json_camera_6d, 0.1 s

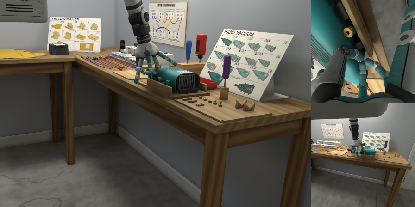R -16 -129 1438, 22 91 35, -63 -15 76, 6, tips 0 -11 133, 113 -37 129, 7 8 133, -7 9 133, -113 -37 129. Base. Camera 1179, 4 -96 -27
{"arm": {"position": [-0.016, -0.129, 1.438], "rotation": [-0.747, 0.388, -0.540, -0.628, -0.147, 0.764], "gripper": 0.006, "thumb": [0.000, -0.011, 0.133], "index": [0.113, -0.037, 0.129], "middle": [0.007, 0.008, 0.133], "ring": [-0.007, 0.009, 0.133], "little": [-0.113, -0.037, 0.129]}, "base": [0.000, 0.000, 0.000]}

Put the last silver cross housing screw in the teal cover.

{"arm": {"position": [-0.015, -0.141, 1.433], "rotation": [-0.753, 0.385, -0.534, -0.622, -0.148, 0.769], "gripper": 0.016, "thumb": [0.000, -0.017, 0.133], "index": [0.113, -0.037, 0.129], "middle": [0.009, 0.013, 0.133], "ring": [-0.010, 0.013, 0.133], "little": [-0.112, -0.037, 0.129]}, "base": [0.000, 0.000, 0.000]}
